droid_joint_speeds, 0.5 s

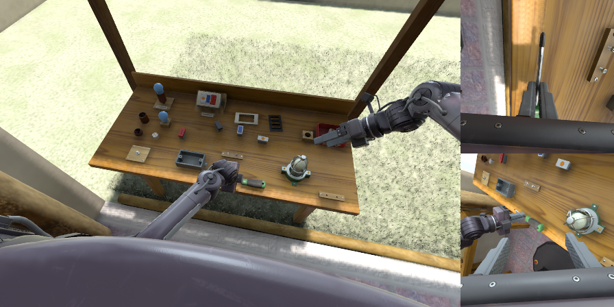R joints 70 45 -80 62 -67 30 -99, 575 -206 280, 1 67 -74, 45 -67 -60, 80. L joints 5 4 -26 73 -5 -54 -58, 498 71 39, 34 -11 -94, 94 3 34, 5. Torso joints 923. Base. Head 11 57. Camera 125 12 840, 52 11 -84, 20 -98 0

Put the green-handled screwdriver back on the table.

[0.00, 0.00, 0.00, 0.00, 0.00, 0.00, 0.00, 0.27, 0.04, -0.02, -0.01, -0.16, 0.02, 0.12, -0.01, 1.00, 0.000, 0.000, 0.000, 0.000, 0.00, 0.00]
